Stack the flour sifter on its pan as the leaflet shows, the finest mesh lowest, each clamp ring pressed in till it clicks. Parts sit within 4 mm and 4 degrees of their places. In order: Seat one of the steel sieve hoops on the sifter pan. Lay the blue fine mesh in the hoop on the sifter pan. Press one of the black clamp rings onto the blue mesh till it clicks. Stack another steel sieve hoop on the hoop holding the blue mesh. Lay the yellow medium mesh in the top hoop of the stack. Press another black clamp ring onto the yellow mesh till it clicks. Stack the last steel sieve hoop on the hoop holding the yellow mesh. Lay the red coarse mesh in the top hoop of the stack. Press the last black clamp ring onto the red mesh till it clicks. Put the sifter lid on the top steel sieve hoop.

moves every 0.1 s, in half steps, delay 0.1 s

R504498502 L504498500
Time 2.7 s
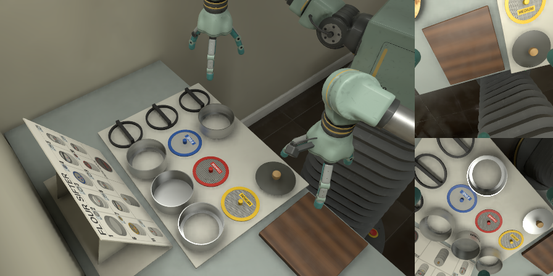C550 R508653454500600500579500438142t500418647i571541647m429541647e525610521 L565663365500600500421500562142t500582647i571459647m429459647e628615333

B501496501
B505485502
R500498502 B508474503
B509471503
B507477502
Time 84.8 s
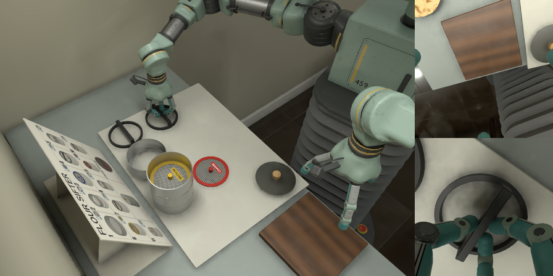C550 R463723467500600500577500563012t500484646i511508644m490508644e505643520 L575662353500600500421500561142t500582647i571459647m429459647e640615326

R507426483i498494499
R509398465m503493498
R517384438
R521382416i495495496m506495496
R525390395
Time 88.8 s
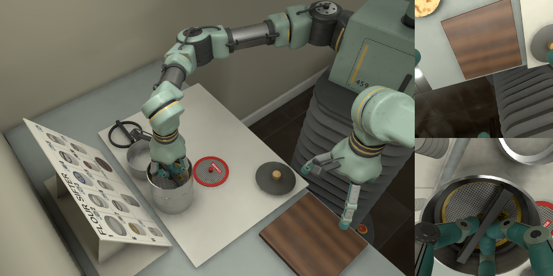C550 R479698387500600499578501563006t500486645i506508642m495508642e495646456 L576662353500600500421500561142t500582647i571459647m429459647e639615326

R504526500
hold
hold
hold
R504508502t500518490i484487487m517486487
R504496502t500506497i494495496m506495496
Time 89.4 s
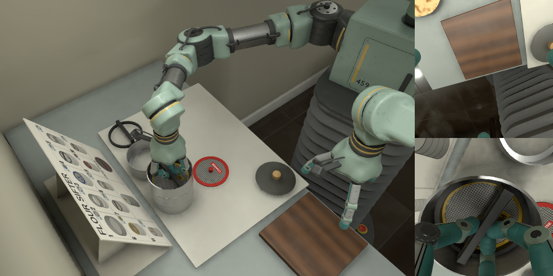C550 R479699387499600498578501563006t500487645i506508642m495508642e495647456 L576662353500600500421500561142t500582647i571459647m429459647e639615326

R504494502t500499500i501500500m499500500
Rt500498500i501501500m498501500
Rt500497500i502501500m497501500
R504494502t500496500i503501500m497501500
Rt500491501i511503502m488503502
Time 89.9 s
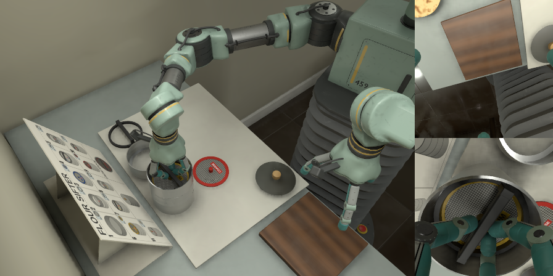C550 R479698387500600500577500563012t500483645i508510643m493510643e495646456 L575662353500600500421500561142t500582647i571459647m429459647e639615326

Ri513503503m486503503
hold
R502492500i506501502m494501502
R502480500m497500501
R502462502t500495500i506502501m494502501
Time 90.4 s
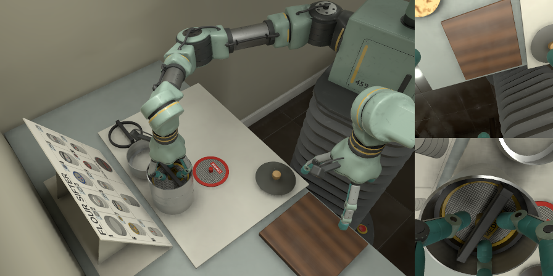C550 R479698387500600500577500563034t500475646i521513646m479513646e495646456 L575662353500600500421500561142t500582647i571459647m429459647e639615326

R501444506500504500500t500486501i512507501m488507501
R493432515500512500500t500479500i519511500m481511500
R481436530500532500500t500475500i523513500m477513500
R466448547500554500500t500474500i524514500m476514500
R455466560502572500500t500474500i525514500m475514500
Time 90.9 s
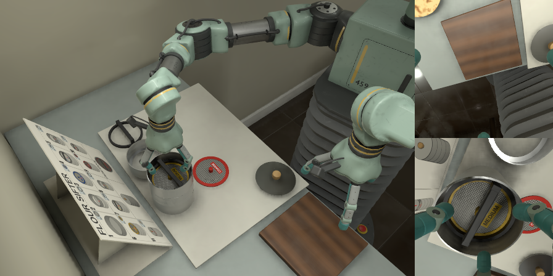C550 R477688390500600500583500556082t500450647i542524647m458524647e495640457 L575662353500600500421500561142t500582647i571459647m429459647e639615326

R450480567500580500500t500474500i523513500m477513500
R450490569500584500500i516509499
R450498569500586500500t500490499
R450504569502586500500m498501499
R450510569502584500500t500500499
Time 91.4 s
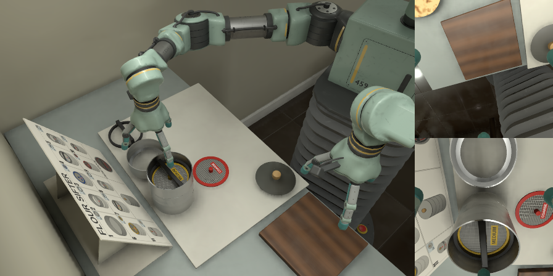C550 R468685401500600499599500512142t500420647i568539647m432539647e493640466 L575662353500600500421500561142t500582647i571459647m429459647e639615326

R448520569502580502500t500501500
R452532566500574502500
R462550551500552502500
R475570536500530500500
R490592519
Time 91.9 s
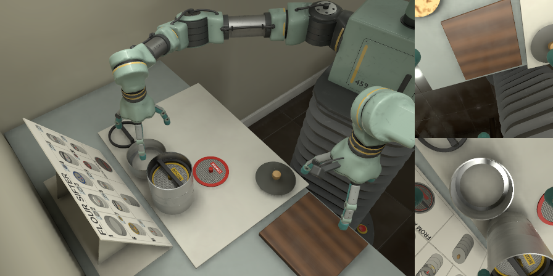C550 R458690414500600500592500461142t500421646i569540647m431539646e493643474 L575662353500600500421500561142t500582647i571459647m429459647e639615326

R497602508
R500590504
R504568502
R504538502
R504518502
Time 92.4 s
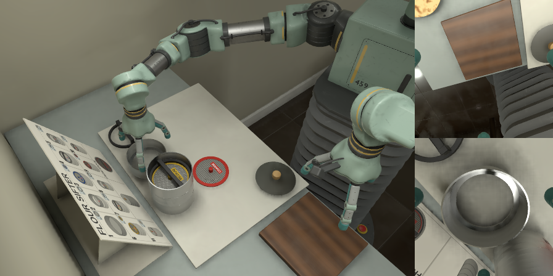C550 R456708416501600500590499456142t500421646i569540647m431539646e494653476 L575662353500600500421500561142t500582647i571459647m429459647e640615326

hold
hold
hold
hold
R504512500
R504528500
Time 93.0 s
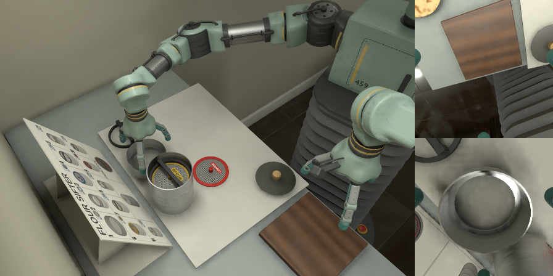C550 R456710416500600500590500456142t500421646i569540647m431539646e494654476 L575662353500600500421500561142t500582647i571459647m429459647e639615326

R504542500
R504548500t500505500i496498500m504498500
R504540500t500512500i489494500m511494500
R504530502t500512500m511494500
R502516502t500509500i491495500m509495500
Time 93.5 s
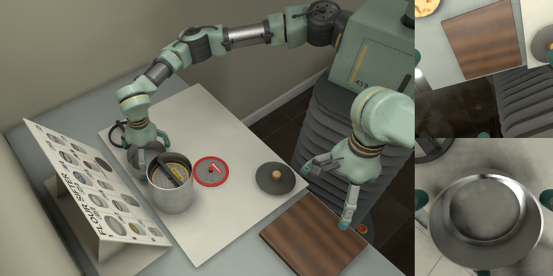C550 R456718416501600500590500456132t500426647i564537647m436537647e495658475 L575662353500600500421500561142t500582647i571459647m429459647e639615326

Rt500505500i501501500
Rt500498502i493496502m507496502
Rt500503502i486491502m514492502
Rt500509503i479487502m519489502
Ri481489501
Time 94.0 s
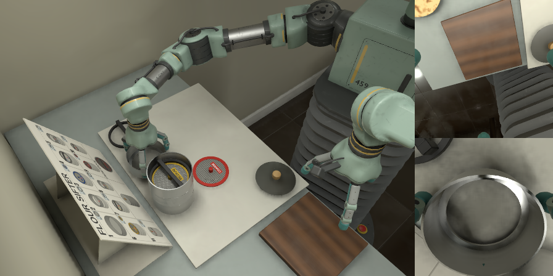C550 R456720416501600500590499456119t500431648i559533647m443532647e495659475 L575662353500600500421500561142t500582647i571459647m429459647e639615326

Rt500511501
Rt500511501
R504496502m517491501
R504484502
R504466500
R504432500
R504402500
R504376500
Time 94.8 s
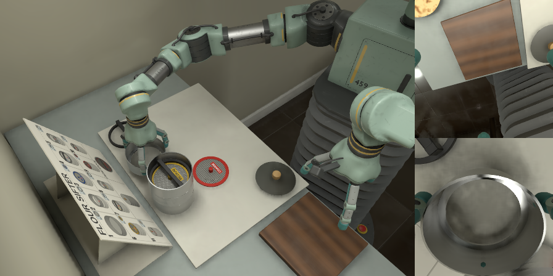C550 R456717416501600500590500456118t500431648i558533647m443532647e495657476 L575662353500600500421500561142t500582647i571459647m429459647e639615326

R504362500
R506354497i482489501
R509356493
R522362476
R538376456e500422456 Le496502500
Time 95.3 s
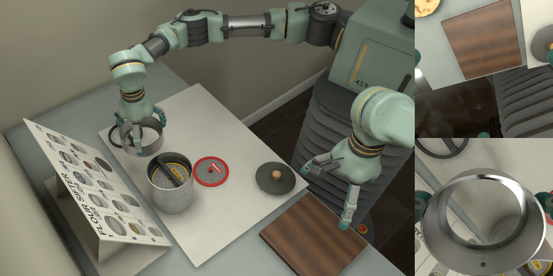C550 R457689415500600500590500456118t500431648i559533647m443532647e493644475 L575662353500600500421500561142t500582647i571459647m429459647e640615326

R556398433e505430443
R571422413i483488501e508442429
R582452400e511462421
R585476394
R582500400
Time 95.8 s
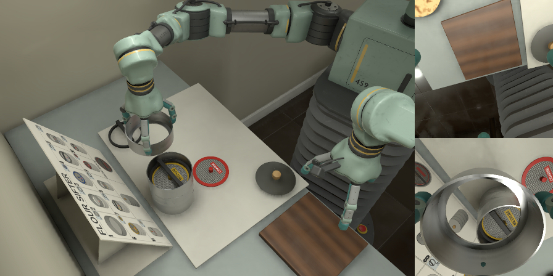C550 R468673401500600500590500456118t500431648i559532647m444532647e494631466 L575662353500600500421500561142t500582647i571459647m429459647e639615325

R571518415
R553528441
R533528465m515490501
R519520482
hold
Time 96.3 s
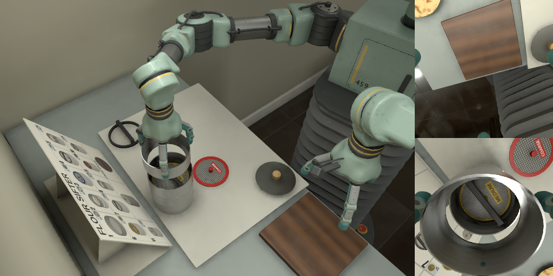C550 R478677387500600500590500456118t500431648i559532647m443531647e496633454 L575662353500600500421500561142t500582647i571459647m429459647e639615326

hold
hold
hold
hold
R506508499
R506520499
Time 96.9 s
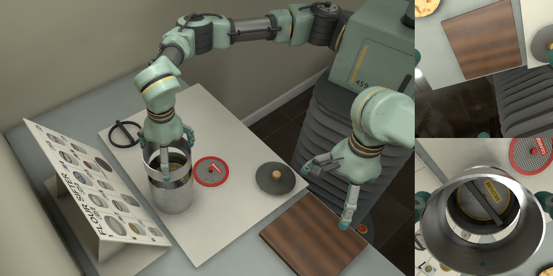C550 R479678386500600500590500456118t500431648i559532647m443531647e496634453 L575662353500600500421500561142t500582647i571459647m429459647e639615326

R506532499
R506534499
R504530500
R504524500
R504518502
